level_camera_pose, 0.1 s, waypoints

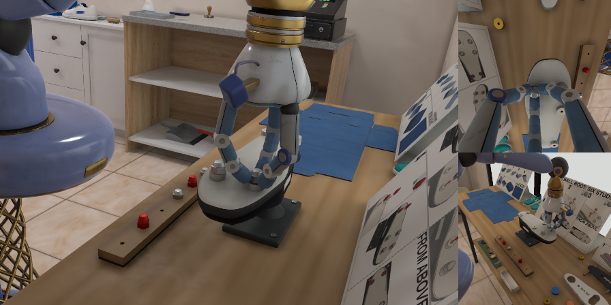R 50 207 447, 0 100 1, -56 -1 83, 12, tips 0 -14 146, 12 7 146, -12 7 146. Base. Camera 356, 3 38 92, 100 -8 0
R513552362500600501444499583012t500500500i500500500m500500500 B500500500

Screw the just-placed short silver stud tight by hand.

R513552362500600501446499584011t500499500i501500500m500500499
